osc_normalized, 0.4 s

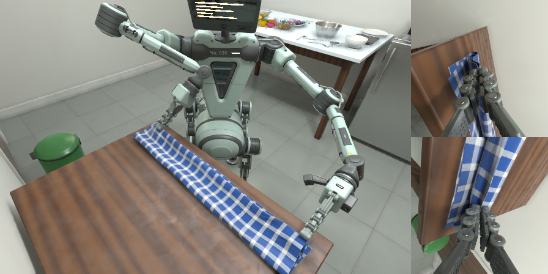R 460 -242 814, 40 -61 -68, 59 -40 70, 2. L 867 166 804, 68 -70 -21, 14 -15 98, 2. Camera 1164 -86 1339, -77 1 -63, -1 100 2

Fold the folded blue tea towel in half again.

[-0.013, 0.029, -0.096, -0.004, 0.000, -0.002, 1.00, -0.011, 0.025, -0.065, 0.058, 0.055, 0.000, 1.00]
